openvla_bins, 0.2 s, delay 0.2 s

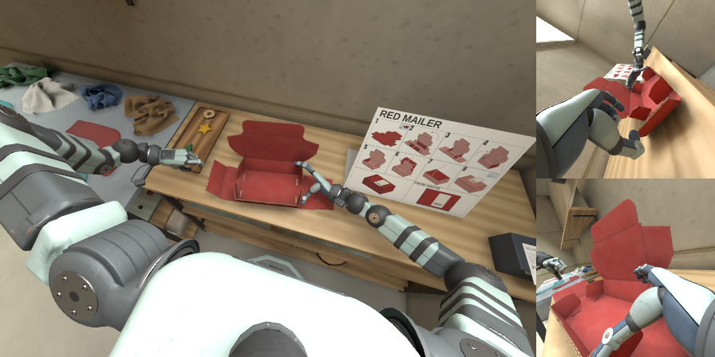R 96 17 676, -94 20 26, -13 -96 26, 81, tips 12 -31 90, 17 109 90, 3 109 92, -11 110 89. L -243 -34 667, 47 30 83, -88 20 43, 25, tips 13 -13 90, 13 -66 91, 5 -37 62, -8 -34 55. Base. Head 18 62. Camera 1462, 0 -47 -88

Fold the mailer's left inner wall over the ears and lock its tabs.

127 132 126 128 128 128 255 128 128 128 128 128 128 128 128 128 128 127 128 128 128 128 128 128 128 79 128 128 128 128 128 128 128 128 128 128 128 128 128 128 128 128 128
